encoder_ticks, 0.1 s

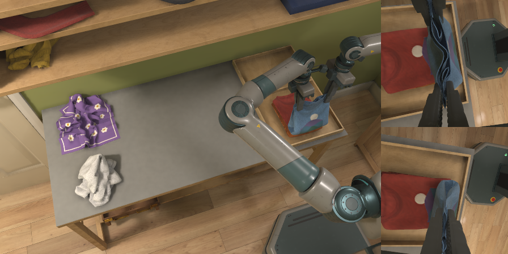R joints 115 20 -109 102 -57 72 -17, 525 -14 1004, -17 12 -98, -99 0 17, 7. L joints 105 36 -97 108 115 -83 -19, 525 114 1003, -17 -16 -97, -99 0 17, 8. Torso joints 650. Base. Camera -70 771 2191, 47 -14 -87, -30 -95 -1
3353,2276,806,3208,1394,2865,1850,7,3247,2454,948,3275,3352,1103,1833,8,650,0,0,2048

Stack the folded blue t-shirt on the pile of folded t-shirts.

3311,2255,806,3112,1418,2908,1785,5,3221,2427,937,3183,3370,1081,1770,6,651,0,0,2048
